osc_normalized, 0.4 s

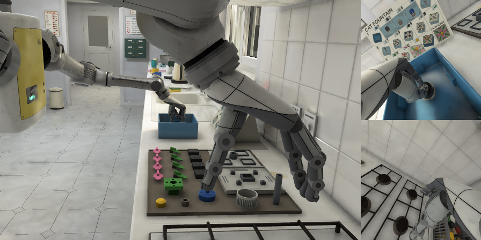R 547 -525 303, 0 0 -100, 98 -18 0, 104, tips 9 -10 133, 25 112 135, 6 113 135, -11 113 131. L 593 652 51, 0 -6 -100, -100 -5 0, 4, tips 16 -36 135, 17 -65 136, 7 -47 72, -11 -45 63. Base. Camera 397 -886 479, 13 96 -25, 99 -13 3

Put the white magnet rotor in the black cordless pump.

[0.000, 0.000, 0.000, 0.000, 0.000, 0.000, -1.00, 0.000, 0.000, 0.000, 0.000, 0.000, 0.000, 0.000, 0.000, 0.000, 0.000, 0.000, 0.000, 0.000, 0.000, 0.000, 0.000, 0.000, 0.000, 0.85, -0.001, 0.028, 0.005, -0.002, -0.034, 0.004, 0.000, 0.000, 0.000, 0.000, 0.000, 0.007, 0.000, 0.000, 0.000]
